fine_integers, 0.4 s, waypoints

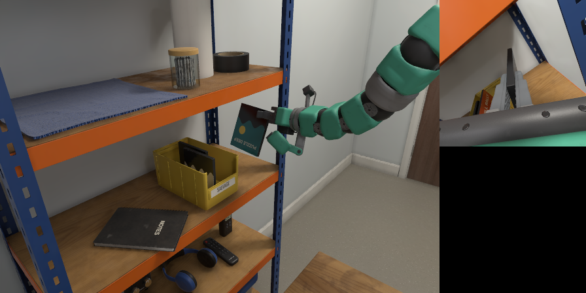R 647 260 228, 99 -10 -13, -14 -92 -37, 10. Camera 120 1005 537, 63 -66 -41, -73 -68 -4
64719,25956,22848,-21631,5293,-19432,969

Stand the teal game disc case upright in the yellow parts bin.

69895,39708,26936,-23811,102,-20448,0
